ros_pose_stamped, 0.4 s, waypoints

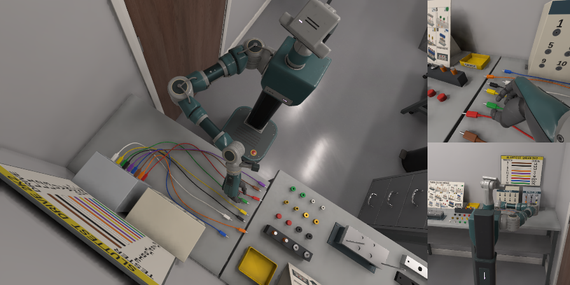R 555 121 40, -2 60 -80, 100 3 0, 9, tips 16 30 124, 16 64 125, 6 43 74, -10 40 66, -21 39 60. Base. Camera 704 -1 1003, -28 -11 -95, -55 84 6
pose: {position: {x: 0.5547, y: 0.1208, z: 0.0404}, orientation: {x: -0.661, y: -0.682, z: -0.218, w: 0.227}}
gripper: {position: 0.0086}
thumb: {thumb_x: 0.0157, thumb_y: 0.0301, thumb_z: 0.1238}
index: {index_x: 0.0156, index_y: 0.0642, index_z: 0.1250}
middle: {middle_x: 0.0065, middle_y: 0.0433, middle_z: 0.0737}
ring: {ring_x: -0.0097, ring_y: 0.0403, ring_z: 0.0662}
little: {little_x: -0.0213, little_y: 0.0388, little_z: 0.0598}
base: {forward: 0.0000, left: 0.0000, turn_left: 0.000}

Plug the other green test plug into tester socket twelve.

pose: {position: {x: 0.5623, y: 0.1365, z: 0.0201}, orientation: {x: -0.658, y: -0.684, z: -0.217, w: 0.228}}
gripper: {position: 0.0088}
thumb: {thumb_x: 0.0160, thumb_y: 0.0306, thumb_z: 0.1238}
index: {index_x: 0.0147, index_y: 0.0632, index_z: 0.1256}
middle: {middle_x: 0.0064, middle_y: 0.0434, middle_z: 0.0736}
ring: {ring_x: -0.0098, ring_y: 0.0399, ring_z: 0.0656}
little: {little_x: -0.0210, little_y: 0.0392, little_z: 0.0594}
